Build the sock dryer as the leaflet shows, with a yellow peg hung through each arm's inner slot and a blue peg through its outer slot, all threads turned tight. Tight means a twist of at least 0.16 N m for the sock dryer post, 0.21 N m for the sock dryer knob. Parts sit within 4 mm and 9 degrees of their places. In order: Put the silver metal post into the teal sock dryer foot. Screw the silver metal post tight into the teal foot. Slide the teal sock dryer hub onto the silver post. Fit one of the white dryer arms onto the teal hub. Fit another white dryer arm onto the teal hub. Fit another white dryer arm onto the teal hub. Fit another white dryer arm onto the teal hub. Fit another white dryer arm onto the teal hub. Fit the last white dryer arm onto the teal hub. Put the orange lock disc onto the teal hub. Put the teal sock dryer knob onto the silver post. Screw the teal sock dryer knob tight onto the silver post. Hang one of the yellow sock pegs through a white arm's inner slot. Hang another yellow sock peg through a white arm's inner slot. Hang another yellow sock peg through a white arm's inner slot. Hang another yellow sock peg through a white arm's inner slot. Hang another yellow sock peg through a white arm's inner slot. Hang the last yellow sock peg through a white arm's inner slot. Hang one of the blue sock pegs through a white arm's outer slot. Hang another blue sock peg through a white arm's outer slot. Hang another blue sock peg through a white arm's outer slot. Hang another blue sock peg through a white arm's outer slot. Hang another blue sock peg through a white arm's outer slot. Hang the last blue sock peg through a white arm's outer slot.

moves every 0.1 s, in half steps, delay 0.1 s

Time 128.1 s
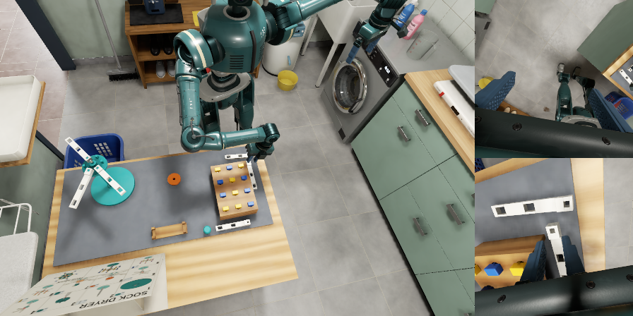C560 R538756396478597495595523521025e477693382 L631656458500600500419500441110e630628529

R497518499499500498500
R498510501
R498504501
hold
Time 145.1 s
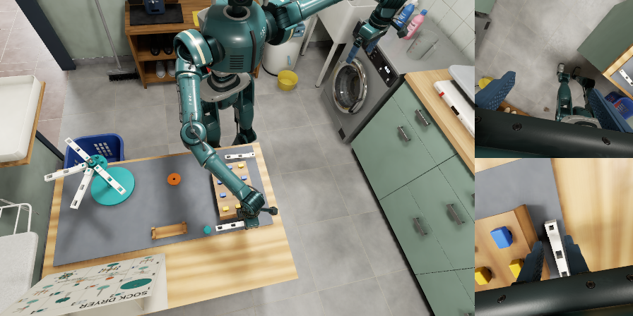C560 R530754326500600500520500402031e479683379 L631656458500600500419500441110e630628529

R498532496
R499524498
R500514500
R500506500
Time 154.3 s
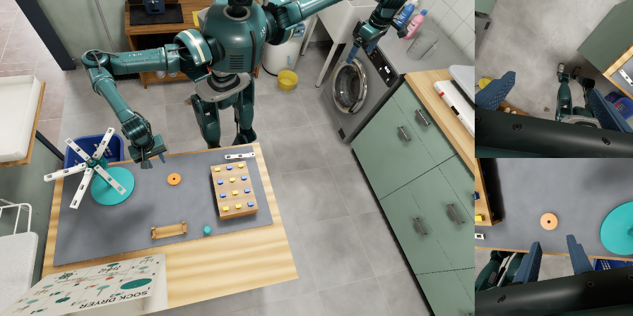C560 R447716367511599499413509451038e397658428 L631656458500600500419500441110e630628529

R620536518495458498500
R618538525496460500500
R618538530494460502500
R616540535494458502500
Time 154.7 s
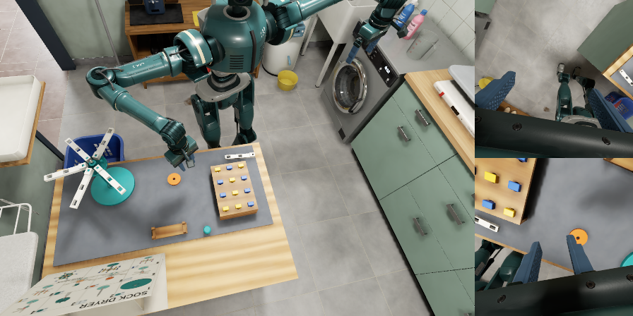C560 R475724372511599500433507426038e405662412 L631656458500600500419500441110e630628529

R612542543496458502500
R611544550497458503500e584532421
R609544557496458506500e598534423
R609544562496458506500
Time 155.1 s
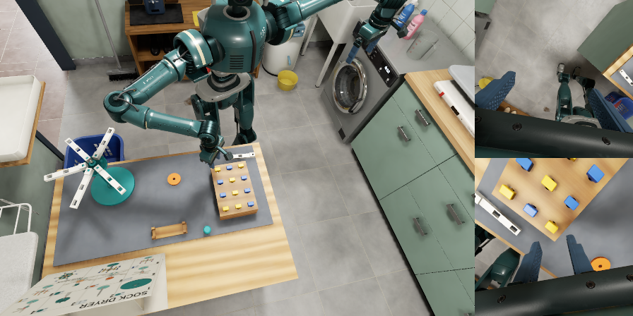C560 R500734381509600500461504408038e421670393 L631656458500600500419500441110e630628529

R606550569499458507500
R603552573499458507500
R597554573499462507500
R582554568499468507500
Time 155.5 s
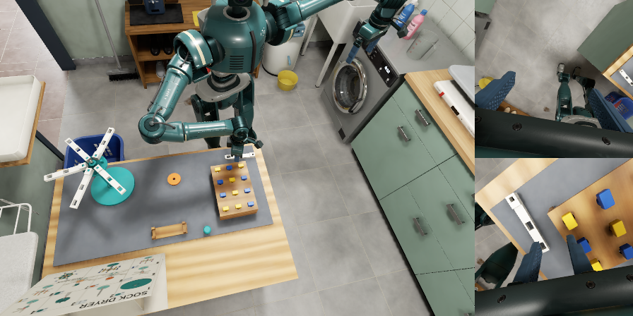C560 R524744397503600500492500400038e449680380 L631656458500600500419500441110e630628529

R560548553500476504500
R538538534501484502500
R518520517502492499500
hold
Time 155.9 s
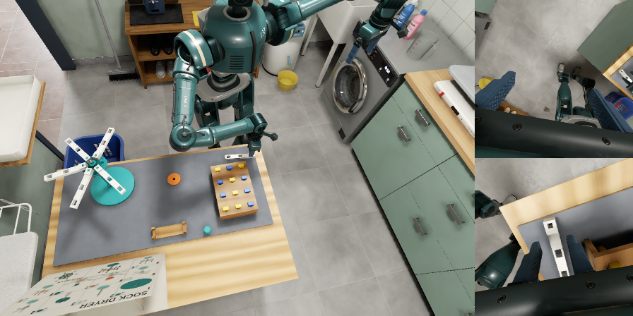C560 R537755409499600500512500401038e469689380 L631656458500600500419500441110e630628529

R500500500499500498500
hold
hold
R499512498
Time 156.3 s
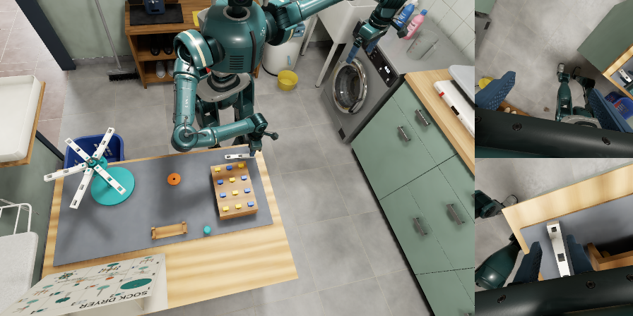C560 R538756409500600500513500401038e470689380 L631656458500600500419500441110e630628529

R498526496
R498534496
R499538498
R500532500
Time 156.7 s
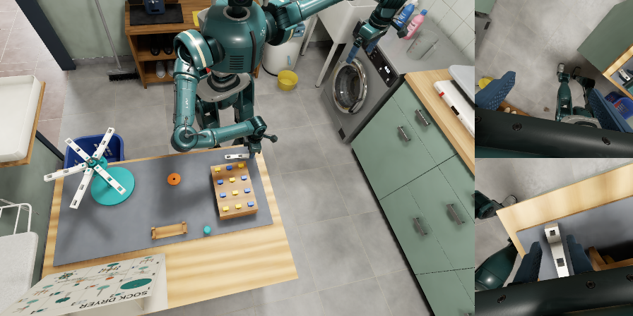C560 R538761409500600500513500401038e470691381 L631656458500600500419500441110e630628529

R499522498
R499514498
R500508500
hold
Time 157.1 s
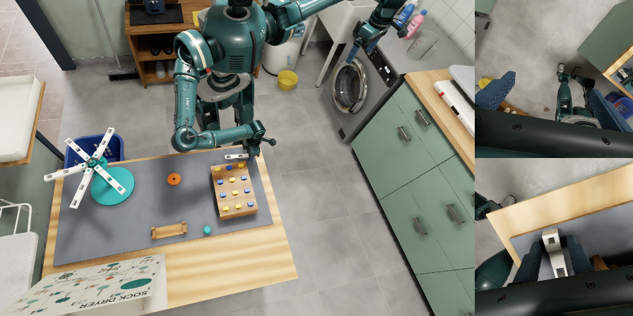C560 R538766409500600500513500401038e470694381 L631656458500600500419500441110e630628529

hold
R500500500500500500462
hold
hold
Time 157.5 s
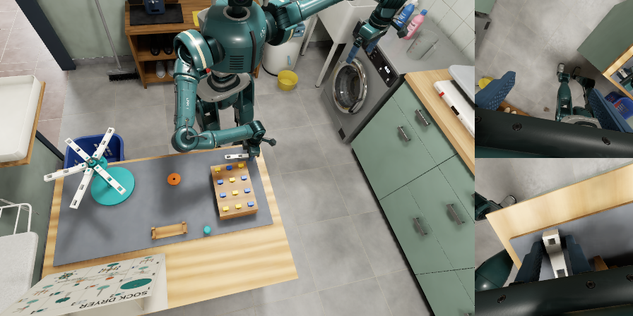C560 R538766409500600500513500401031e470694382 L631656458500600500419500441110e630628529

hold
hold
hold
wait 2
R500480500
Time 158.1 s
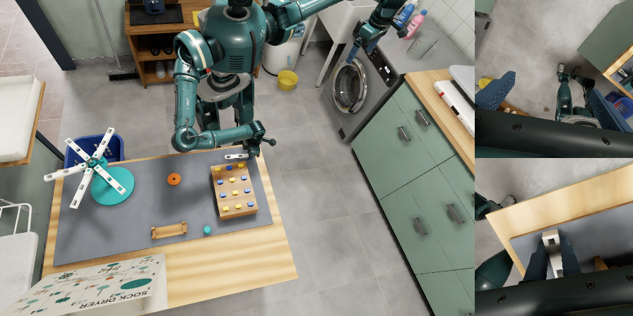C560 R538766409500600500513500401019e470694382 L631656458500600500419500441110e630628529

R497458499500502500500
R487440488500510500500e480464489
R473430476500518500500
R452426457502534499500
